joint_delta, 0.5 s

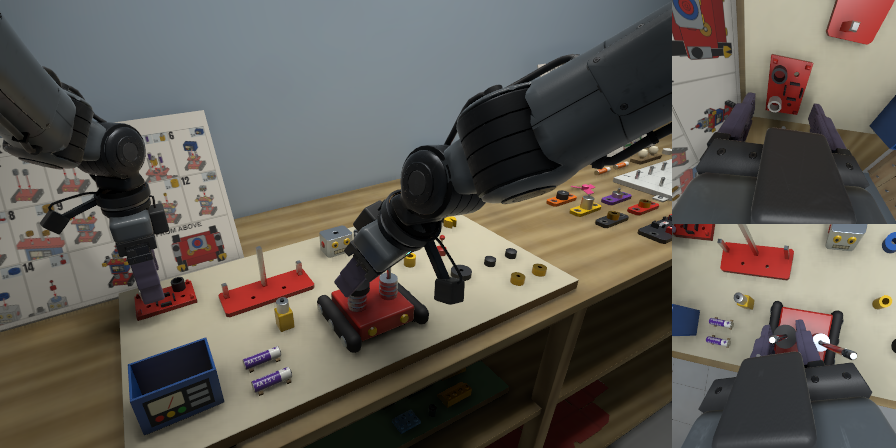R joints -29 -6 -35 77 17 -18 -18, 213 55 103, 49 29 -82, 50 -87 -1, 33. L joints 1 20 -8 61 -36 -54 -42, 363 345 69, 0 0 -100, -98 -18 0, 78. Torso joints 760. Base. Camera -219 195 430, 85 -23 -47, -28 -96 -4

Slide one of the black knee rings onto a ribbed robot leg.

R495502498508502497498511 B500500500
